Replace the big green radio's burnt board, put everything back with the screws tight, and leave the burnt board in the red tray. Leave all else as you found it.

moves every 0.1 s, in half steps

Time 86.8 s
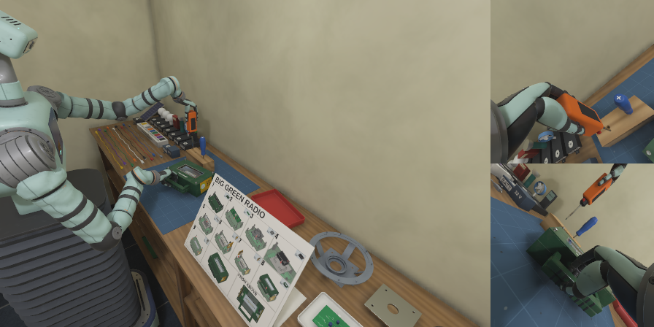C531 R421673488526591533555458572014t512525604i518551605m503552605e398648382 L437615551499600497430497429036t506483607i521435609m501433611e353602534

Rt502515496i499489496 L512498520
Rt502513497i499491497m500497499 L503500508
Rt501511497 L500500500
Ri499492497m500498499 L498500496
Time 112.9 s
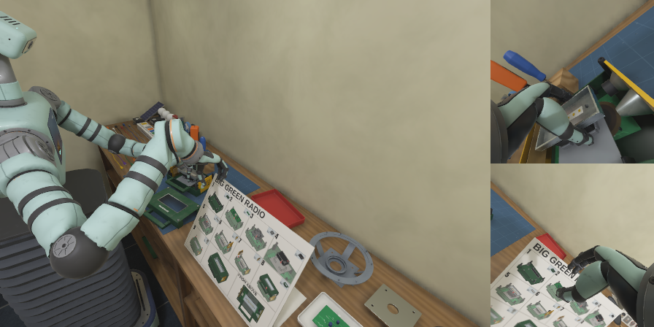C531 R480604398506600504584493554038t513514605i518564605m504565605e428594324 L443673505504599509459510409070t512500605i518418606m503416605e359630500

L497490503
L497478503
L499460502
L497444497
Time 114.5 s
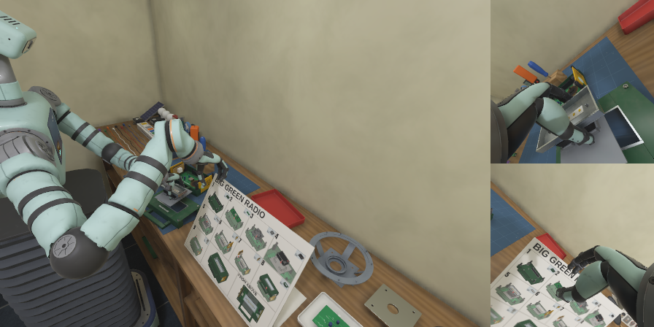C531 R480604398506600504584493554038t513514605i518564605m504565605e428594324 L434663456505599510459511409070t513500605i517418606m503417605e365630479

L492542472499502502500e520480504
L495538493e517480514
L496524502e514482515
L497508503e511488509
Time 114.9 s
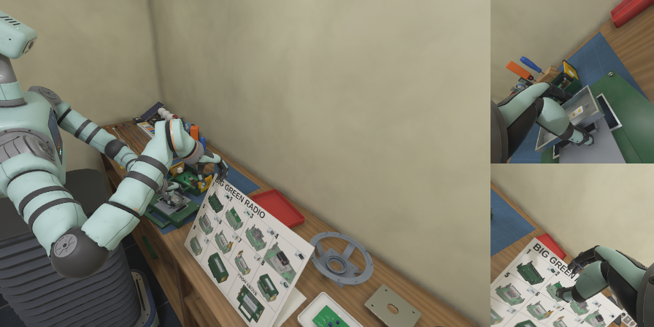C531 R480604398506600504584493554038t513514605i518564605m504565605e429594324 L433671454504599510459511410070t512500605i518418607m503417605e368626481

Le506492502
hold
hold
hold
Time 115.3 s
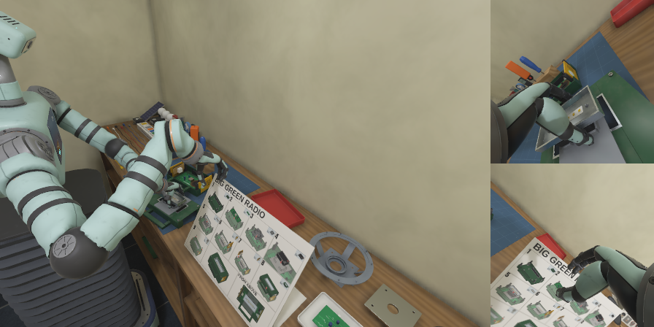C531 R480604398506600504584493554038t513514605i518564605m504565605e428594324 L434671454504599509459510410070t512500605i518418607m503417605e369626481

L496502502t500479500i500511502m501509500
Lt500493501i500504501m500503500e507492504
Lt500501500i499500500m500499500
L497500500t500501500i499500500m500499500e509488505
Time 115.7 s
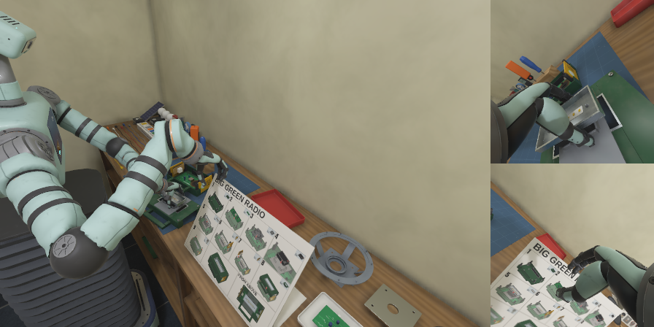C531 R480604398506600504584493554038t513514605i518564605m504565605e429594324 L433671454504599509459510410074t512503605i517417606m503416605e369625482

L497498500t500501500i500499499m500498500e510488506
Lt500502500m500498500e509488505
L497494500t500503500m500496500
L497488500t500503500e509488505
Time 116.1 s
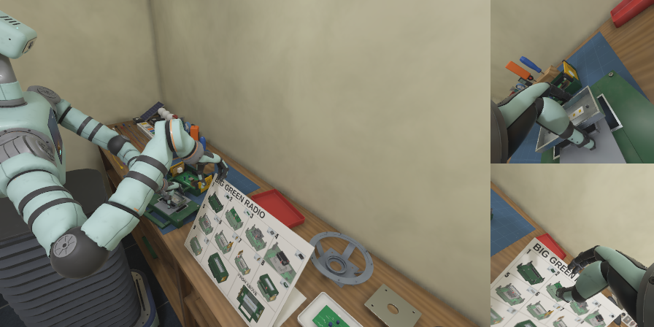C531 R480604398506600504584493554038t513514605i518564605m504565605e429594324 L433671454504599509459510410079t512506604i518417606m503412605e371623483

L497484500e510486506
L497476500e510484506
L496466502i500497499e512480510
L496460502t500501500i500496499e511482509
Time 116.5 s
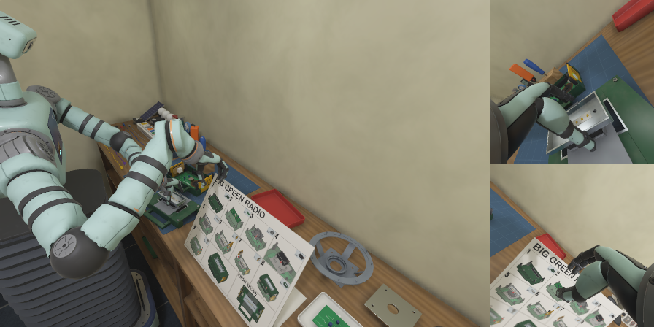C531 R480604398506600504584493554038t513514605i518564605m504565605e429594324 L433666454504599509459510410079t512507604i517419607m503411605e373619485

L497464500t501502499i500494498e503496500
L497474500t501503499i500493498e495508493
L497486500m500499500
hold
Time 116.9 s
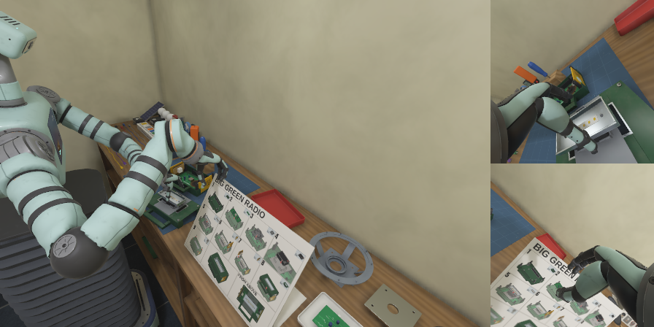C531 R480604398506600504584493554038t513514605i518564605m504565605e428594324 L433661454504600509459510410081t513510603i518413605m503411605e373620485

Lt500501500i500498499
hold
L496496505t500496501i500503501m500503500
L498492517t500491501i500507500m500508500e503492515
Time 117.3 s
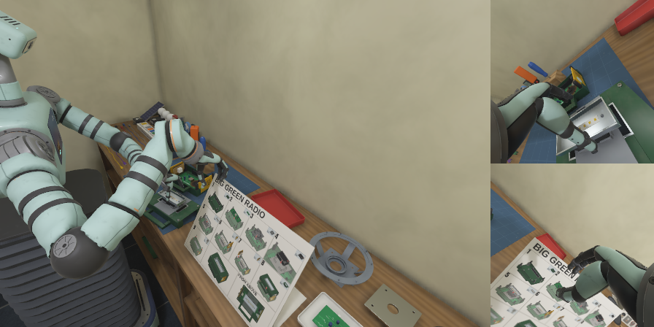C531 R480604398506600504584493554038t513514605i518564605m504565605e429594324 L433661455504599509458510410081t513508604i517415606m503412605e373620486

L501486535t500489501i500510500m500512500e505482534
L503482555t500487500i500509499m500512500e502480547
L504480569t500489500i500509500m500512500e497482556
L508480580499502502500t500489500i500511500m500512500
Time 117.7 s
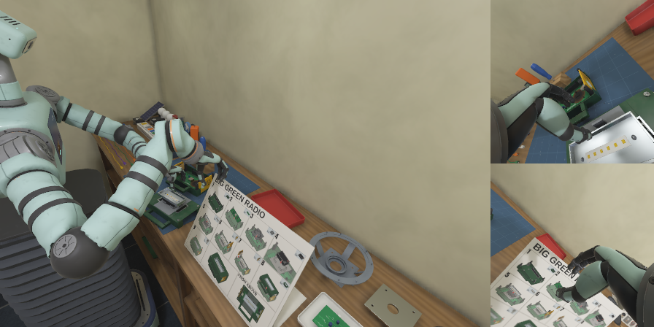C531 R480604398506600504584493554038t513514605i518564605m504565605e429594324 L435658467504600509458510410053t513493605i517428606m503427605e373616496

L507482587499506502500t500496500i500503500m500501500
L507484590496510502500t501482498i500511499m500505499
L508488592495514503500t500497500i500503500m500504500
L508490592495518503500t500499500
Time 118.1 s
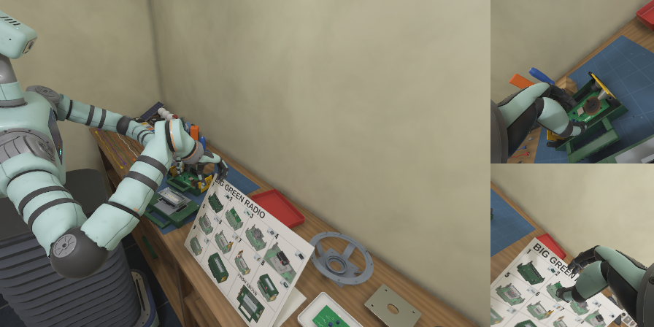C531 R480604398506600504584493554038t513514605i518564605m504565605e428594324 L438655487502600506450506414035t513483604i517436605m503433605e368612511

L508492592492520503500m500503500
L508498583492518503500
L507504572495514503500
L502518544497508500500
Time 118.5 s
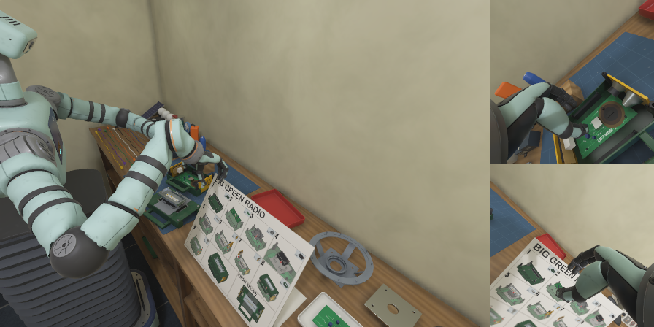C531 R480604398506600504584493554038t513514605i518564605m504565605e428594324 L440656504500600501440501420038t513486605i517435606m503435605e362607523

L498528517498504499500
L498522506
L497510500
L496504499
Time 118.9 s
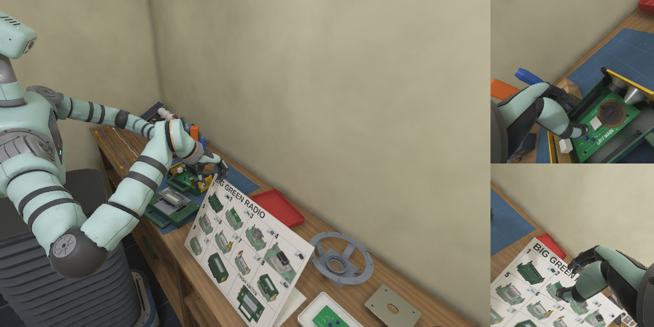C531 R480604398506600504584493554038t513514605i518564605m504565605e428594324 L440661505500600500439500421038t513486605i517435606m503435605e360609524

hold
hold
hold
L497512500
L498530499
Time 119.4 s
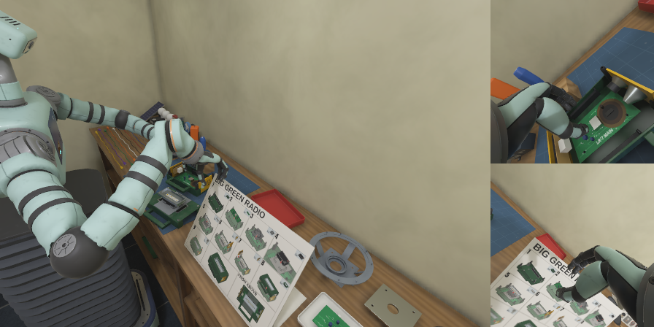C531 R480604398506600504584493554038t513514605i518564605m504565605e428594324 L440662505500600500439500421038t513486605i517435606m503435605e360610523

L498544499499500502500
L499552502
L497552500
L496548502
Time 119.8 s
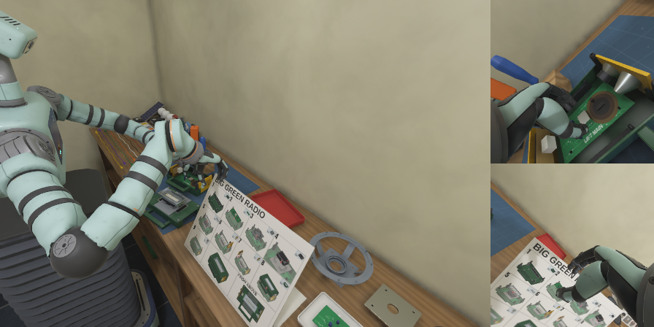C531 R480604398506600504584493554038t513514605i518564605m504565605e428594324 L440672505499600500439499421038t513486605i517435606m503435605e360614520

L497534500
L497518500
hold
L497500500
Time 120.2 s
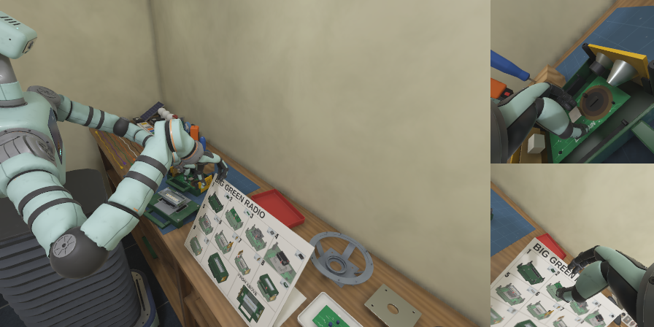C531 R480604398506600504584493554038t513514605i518564605m504565605e428594324 L440679505500600500439500421038t513486605i517436605m503435605e360616518

hold
Li501500500
Lt500497500i501503500m500502500
Lt500495500i500505500m500505500
Li500505500
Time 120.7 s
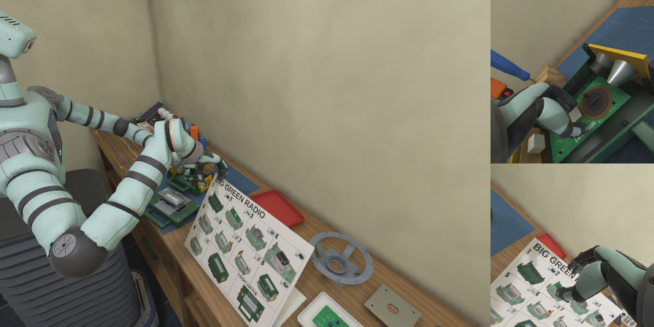C531 R480604398506600504584493554038t513514605i518564605m504565605e428594324 L440679505500600500439500421033t513483605i518437606m503438605e360616518

Lt500495500i500506500m500505500
Lt500496500i500506500m500505500
Lt500496500i500506500m500505500
Lt500495500i500507500m500505500
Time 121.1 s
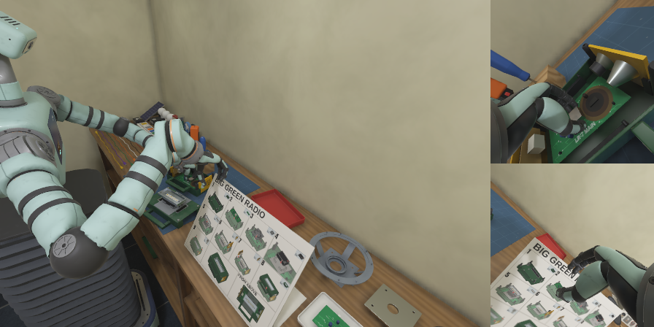C531 R480604398506600504584493554038t513514605i518564605m504565605e428594324 L440679505500600500439500421024t513479605i518441606m503444605e360616518

Lt499495500i500508499m500505500
Lt499495500i500508499m501500500
Lt500501500i500508500m500499500
Lt500492498i500506499m500503499
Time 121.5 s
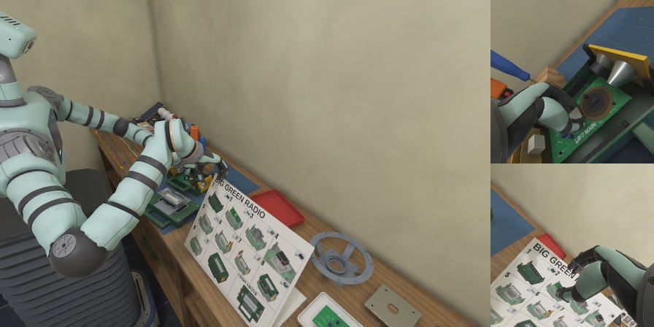C531 R480604398506600504584493554038t513514605i518564605m504565605e428594324 L440679505500600500439500421020t513477605i518446607m503444606e360616518

Lt501484495i499510496m500506498
Lt502478492i499514494m500508497
hold
Li500515495m500508498
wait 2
L497496500
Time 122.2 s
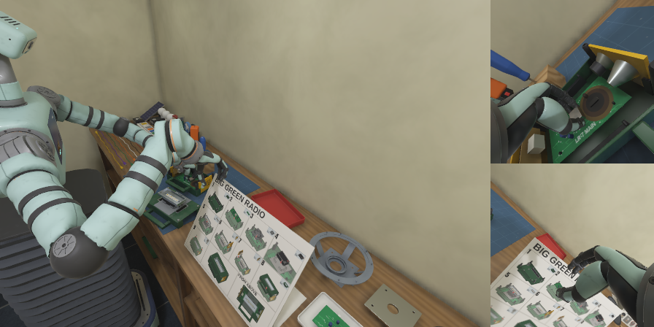C531 R480604398506600504584493554038t513514605i518564605m504565605e428594324 L440679505500600500439500421017t513475604i518446606m503446605e360616518

L497490500
L499486502
L500484500500498500500
L501486496502498501500
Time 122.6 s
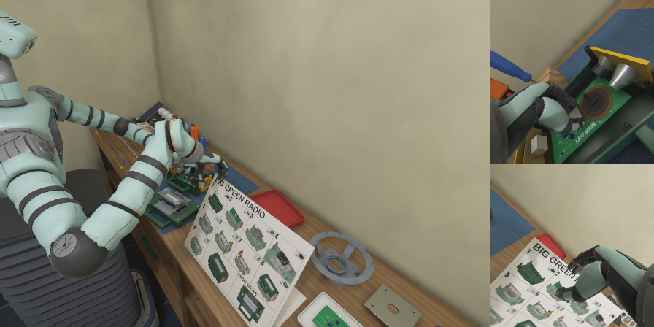C531 R480604398506600504584493554038t513514605i518564605m504565605e428594324 L440677505500600500440500420017t513475604i519447606m503446606e360616519

L505490491502500504500e518490489
L509494492503500505500e521488484
L509496492505500507500
L505492494511500512500
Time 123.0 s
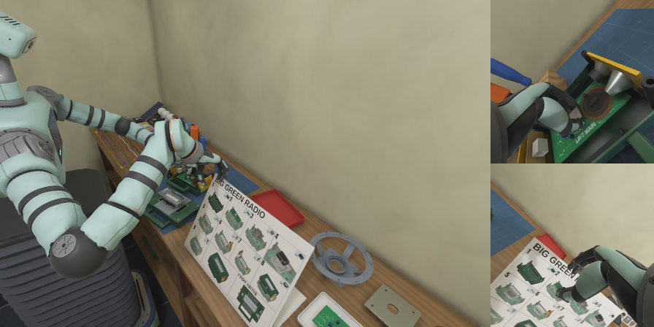C531 R480604398506600504584493554038t513514605i518564605m504565605e428594324 L442676503495600502440499420017t513475604i519447606m503446606e364614515

L505486494516500519500
L503482497516500521500
L498482499517500523500
L498482499517502523500
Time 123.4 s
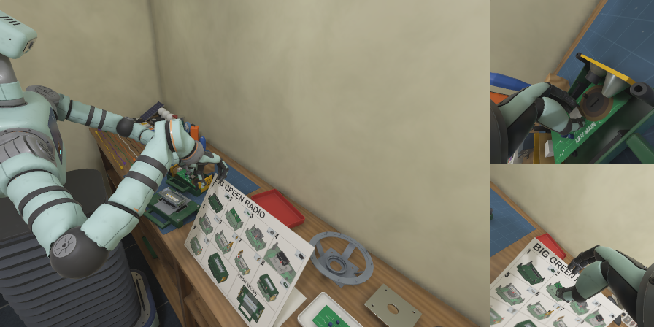C531 R480604398506600504584493554038t513514605i518564605m504565605e428594324 L443674503480597514440499420017t513475604i519447606m503446606e370612508

L497482500516500521500
L489480507511500515500
L481476513506500508500
L484468513503500503500i498514495m501508496
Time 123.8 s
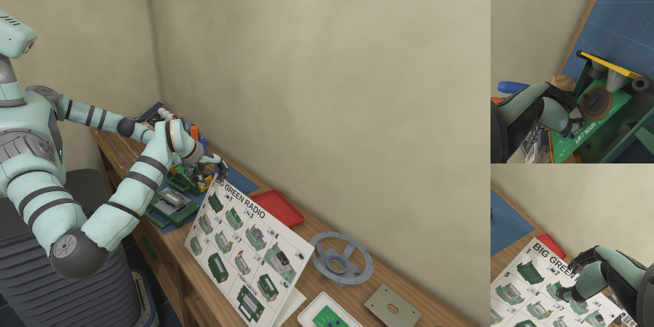C531 R481604398506600504584493554038t513514605i518564605m504565605e428594324 L441670504469592523439499420017t513475604i519447606m503446606e373610505

L488458508500500497500
L492454503497500495500
L495452503495500493500e495482525
L495440506495502493500e494476532
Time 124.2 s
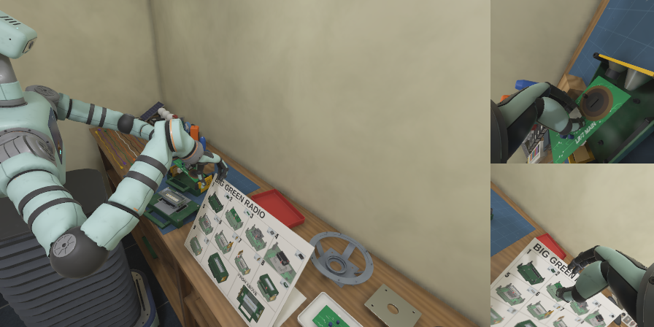C531 R480604398506600504584493554038t513514605i518564605m504565605e428594324 L440660505472594521439500421016t513476604i517447606m503446605e371608511

L495424506493504489500e489476538
L497412513495508488500e485470542
L499402520496512486500
L497398521496514486500
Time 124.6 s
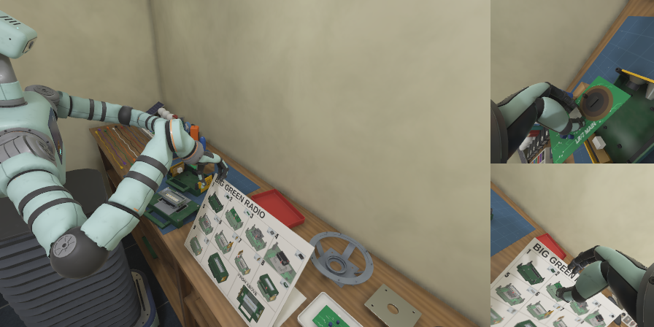C531 R480604398506600504584493554038t513514605i518564605m504565605e428594324 L440642508482597519434503425016t513476604i517447606m503446605e367601521

L499398520497514485500
L500400521497516485500
L502400523497516485500
L500400524497516485500
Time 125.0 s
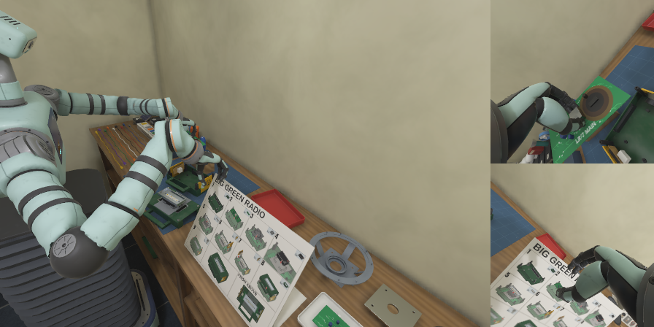C531 R480604398506600504584493554038t513514605i518564605m504565605e428594324 L441621512496598518427510433016t513476604i517447606m503446605e363593529

L500400524497518482500
L500404524497518482500
L500406524497516482500
L500420518497514485500
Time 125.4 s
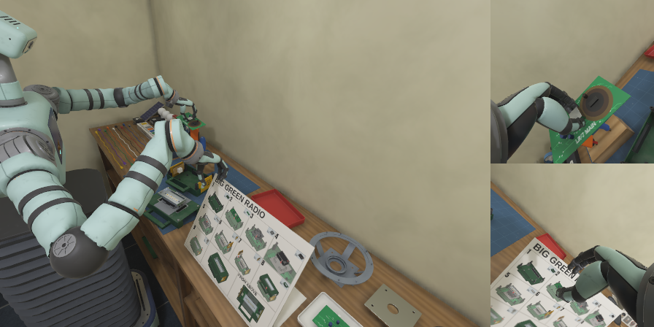C531 R480604398506600504584493554038t513514605i518564605m504565605e428594324 L442600518512598515420519443016t513476604i517447606m503446605e358585535

L498438514498512487500
L498456511498508490500
L499470507500506494500
L497484503
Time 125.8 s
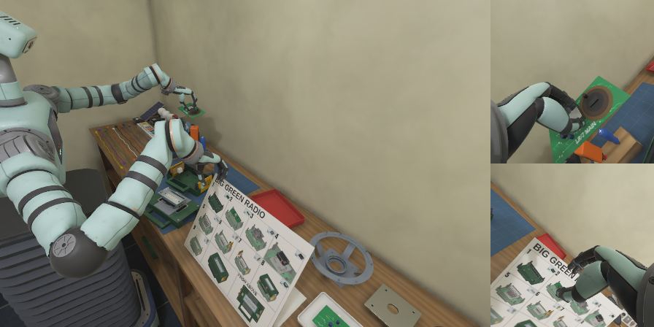C531 R480604398506600504584493554038t513514605i518564605m504565605e428594324 L443590520520597513418524448016t513476604i517447606m503446605e356582537

L496494502
hold
hold
hold
B501495501
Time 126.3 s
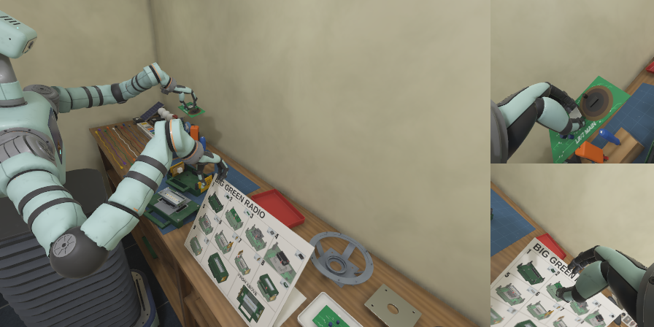C531 R480604398506600504584493554038t513514605i518564605m504565605e428594324 L443589520520597513418524449016t513476604i517447606m503446605e356582537

B502487502
B504479504
B506470505
B508461507
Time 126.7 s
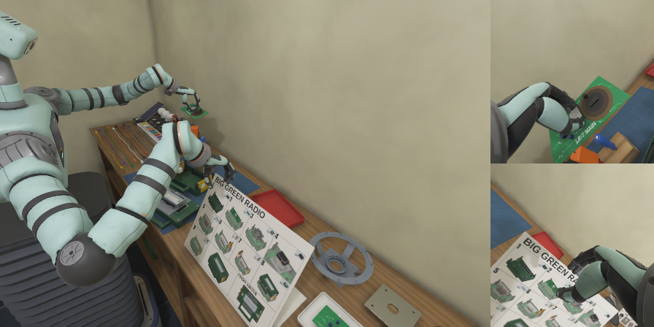C531 R487603392506600503583493555038t513514605i518564605m504565605e435594319 L448589514520597513418524447016t513476604i517447606m503446605e361582531

B509454508
L502496494500500500500 B510448509
B511443510
B512438511
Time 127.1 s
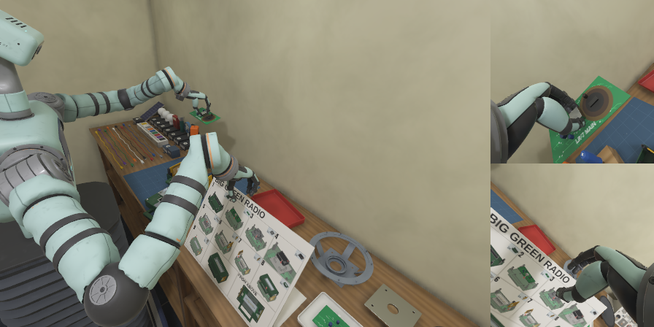C531 R505604379506600504581493558038t513514605i518564605m504565605e454594305 L463589499520597513420524445016t513476604i517447606m503446605e373582515

B513435511
B513434511
B513433512
B513433512
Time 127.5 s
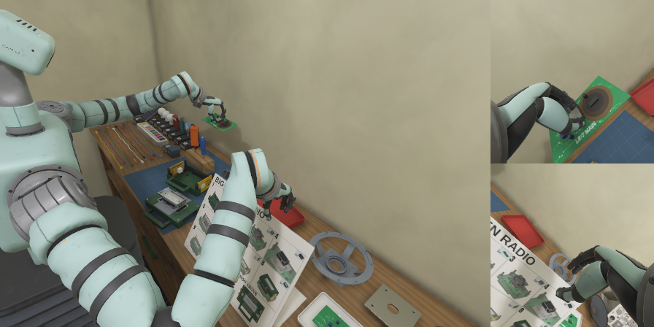C531 R527604363505600504579493561038t513514605i518564605m504565605e478594287 L481589482519597514422524442016t513476604i517447606m503446605e390582495

B513435511
Lt501480493 B512438510
B511443510
B510448509
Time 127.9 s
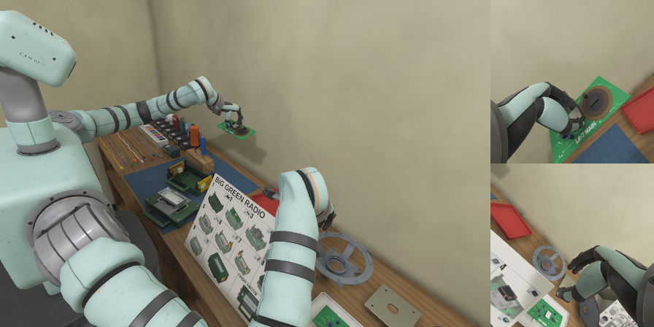C531 R548604349505600504577493563038t513514605i518564605m504565605e501594272 L497589466518597515424524440017t513476604i517447606m503446605e406582476

B509455508
B507462507
B506469505
B504478504
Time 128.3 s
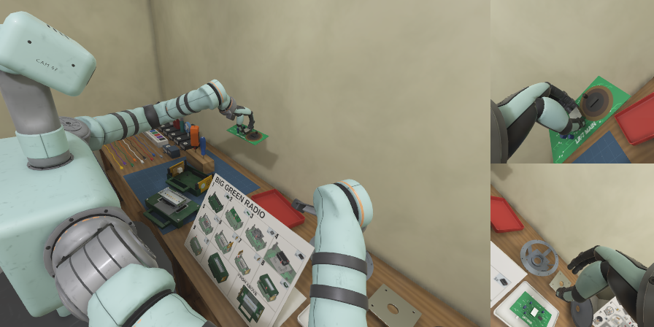C531 R560604341505600504576493565038t513514605i518564605m504565605e516594262 L507589457518597515425524438017t513476604i517447606m503446605e416582465

B502487502
hold
hold
hold
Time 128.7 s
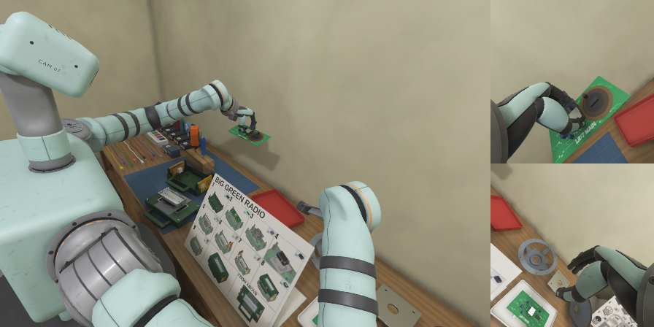C531 R561604340505600504576493565038t513514605i518564605m504565605e519594260 L508589457518597515425524438017t513476604i517447606m503446605e419582462

hold
hold
hold
hold
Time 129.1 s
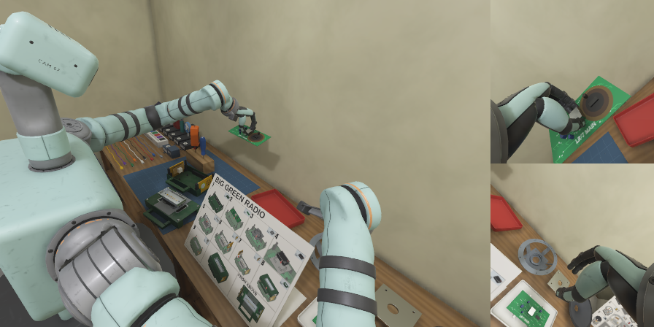C531 R561604340505600504576493565038t513514605i518564605m504565605e519594260 L508589456518597515425524438017t513476604i517447606m503446605e419582462

hold
hold
R496498502 L496498502
R497506500e501484490 L497508500e503510500
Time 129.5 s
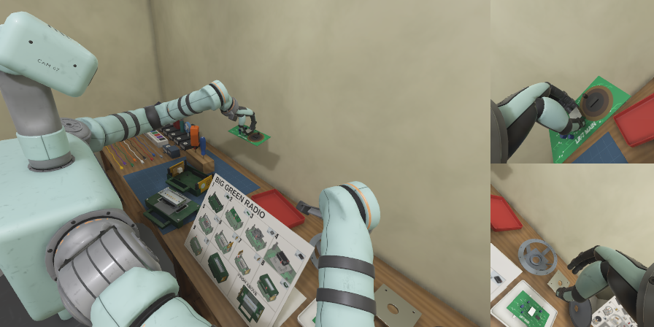C531 R561604340505600504576493565038t513514605i518564605m504565605e519594260 L508590457518597515425524438016t513476604i517447606m503446605e419582462

R498520499e498474480 L498522499e503522503
R498534499e498482480 L497534500e503534505
R499542502e497492485 L499542502e503540508
R499548502e499498489 L499548502499500502500e503546508
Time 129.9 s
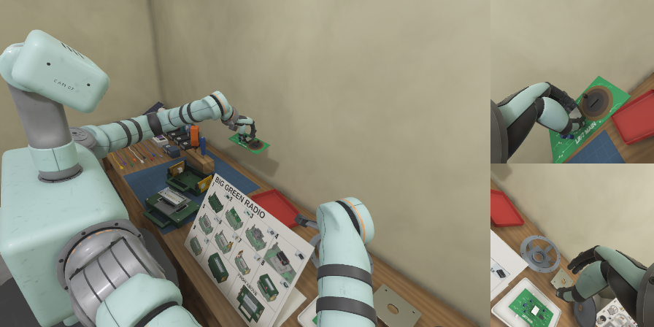C531 R561614340505600504576494565038t513514605i518564605m504565605e518590256 L508599457518597515425523438017t513476604i517447606m503447605e419589464

R497542500499500502500e499504492 L499542502e506542508
R496534499e501508496 L497536500t500480493i500514495m500507497e505540510
R496534499e498512496 L496536499e505540510
R497532500e500512497 L494534500e505538510
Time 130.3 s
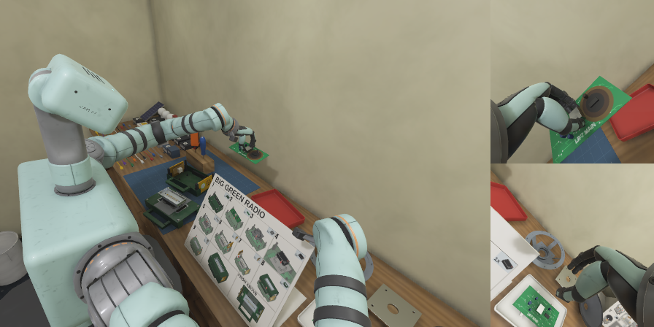C531 R561622341504600504576494565038t513514605i518564605m504565605e518592254 L509608457517597515425523438017t512475604i518447606m503446605e420598466

R497534500e498510499 L497534500e505536510
R496534499e498510499 L497534500e507536511
R496534499e498514499 L497534500e507538511
R497534500e500520500 L497534500e507536511
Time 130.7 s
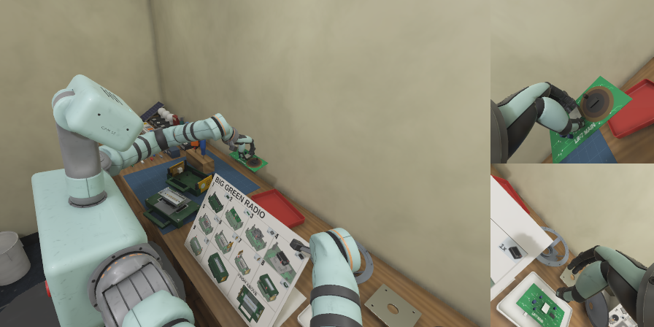C531 R561631341504600504576494565038t513514605i518564605m504565605e517594254 L509617457517597515425523438017t512475604i518447606m503446605e421606468

R497532500e502526501 L497532500e505532512
R496532499e502538501 L496534499e507534514
R494534498e504552501 L496534499e505534515
R496534499e504558501 L496532499e505530515
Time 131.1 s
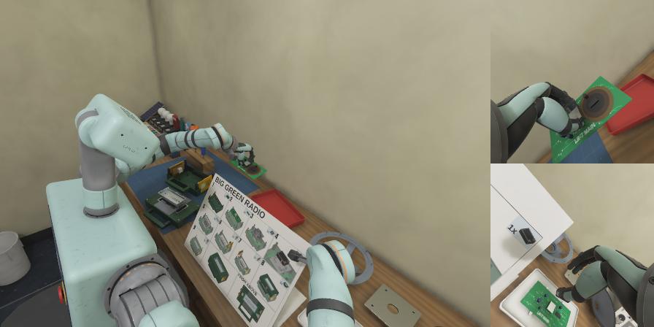C531 R561640341504600504576494565038t513514605i518564605m504565605e517603254 L508625457517597515425523438017t512475604i518447606m503446605e422614471

R497526497501500498500e504556501 L496522499e505522515
R494512498e504542501 L494512498501500498500e505510512
Re502514501 L494498498e499498507
R494494498
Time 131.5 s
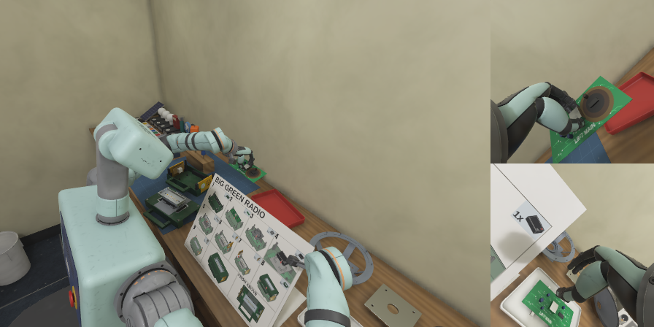C531 R561642341505600505576493565038t513514605i518564605m504565605e518613254 L508627457518597515425524438017t512475604i518447606m503446605e423616474

hold
hold
hold
R505506497 L512516505497502503500t503480493
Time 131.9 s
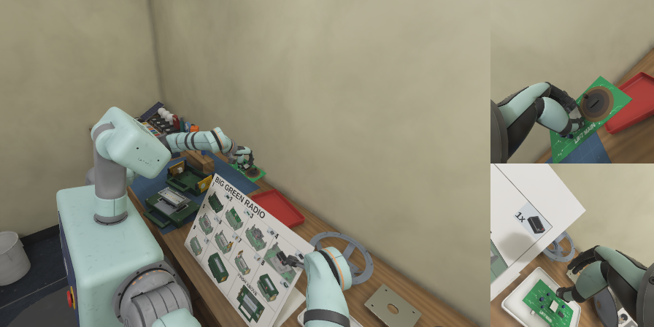C531 R561642340505600504576493565038t513514605i518564605m504565605e518613253 L508628457518597515425523438017t512475604i518447606m503446605e423615474

R511514491 L526534506496506505500
R516520485499502502500 L542548507493508508500
R518526482497502503500 L552560507494508510500
R521530479 L559572508494510510500
